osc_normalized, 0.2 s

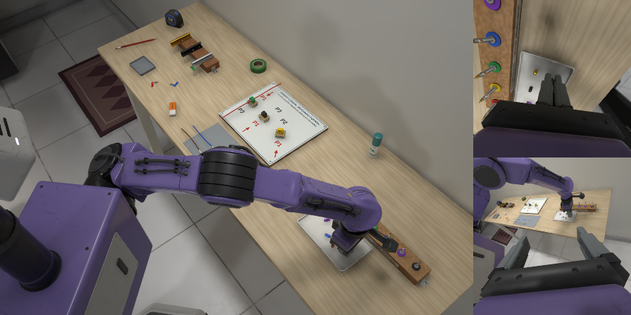R 401 -71 354, 18 88 -45, 95 -27 -17, 94. L 571 273 40, 0 0 -100, -62 -79 0, 7. Camera 448 -180 1014, -16 58 -80, 98 16 -8

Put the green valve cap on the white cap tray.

[0.000, 0.000, 0.000, 0.000, 0.000, 0.000, -1.00, 0.000, -0.001, -0.020, 0.000, 0.000, 0.000, 1.00]
